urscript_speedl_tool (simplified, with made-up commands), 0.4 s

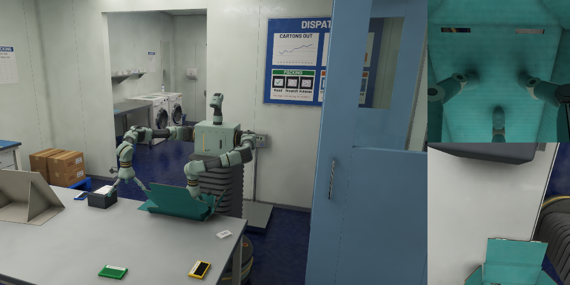R -468 731 1630, 1 100 0, 68 -1 73, 142, tips 0 -109 127, 94 54 130, -95 55 129. L -99 801 1555, 0 100 -1, 22 -1 -98, 55, tips 0 36 147, 31 -18 146, -31 -18 146. Base. Camera 1619, 0 26 97, 100 -1 0

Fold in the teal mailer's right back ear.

right: speedl(in_tool([-0.018, -0.030, 0.004, 0.12, -0.02, -0.13]), a=5)
right: rq_move(0)
right: set_thumb([0.000, 0.000, 0.000])
right: set_index([0.000, 0.000, 0.000])
right: set_middle([0.000, 0.000, 0.000])
left: speedl(in_tool([-0.001, 0.000, 0.002, 0.00, 0.00, 0.00]), a=5)
left: rq_move(155)
left: set_thumb([0.000, 0.000, 0.000])
left: set_index([0.000, 0.000, 0.000])
left: set_middle([0.000, 0.000, 0.000])
set_base([0.000, 0.000, 0.000])
